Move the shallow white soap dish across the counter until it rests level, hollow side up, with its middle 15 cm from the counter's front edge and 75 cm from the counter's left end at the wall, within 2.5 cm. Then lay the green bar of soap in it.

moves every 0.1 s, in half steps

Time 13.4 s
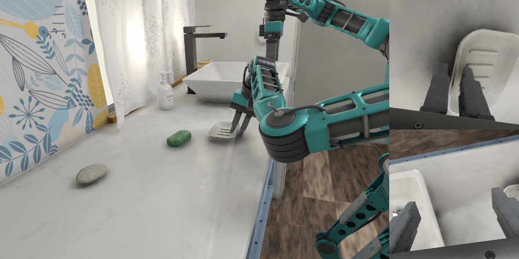C524 R567543479500600500462500407094e625506520 L531590443470595512412468536018e542554365

L502494499
L506482498
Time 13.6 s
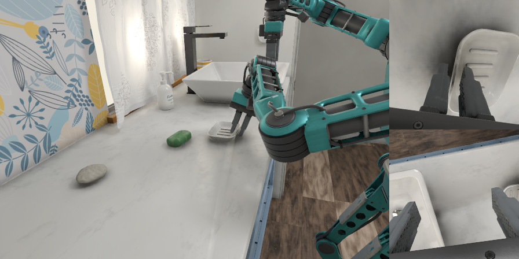C524 R567543479500600500462500407094e625506520 L531589443470595512412468536018e542554365

L507466495502494499500
L503452492505482496500e493476503
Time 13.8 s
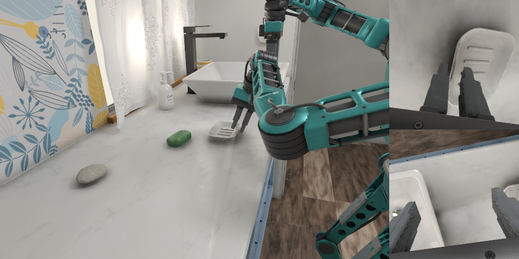C524 R567543479500600500462500407094e625506520 L532584442470595512411468532018e542553365

L492452492506474493540e487460499
L475462493508468492540e485452496
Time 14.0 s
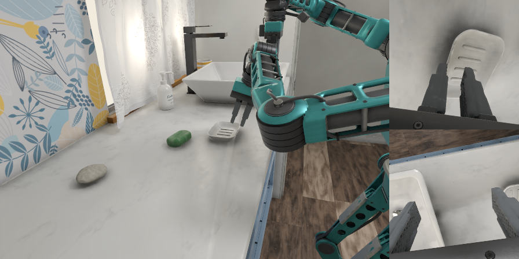C524 R567543479500600500462500407094e625506520 L531579441471595511407469521025e540549365

L465474494508464492540
L456482493508464492540
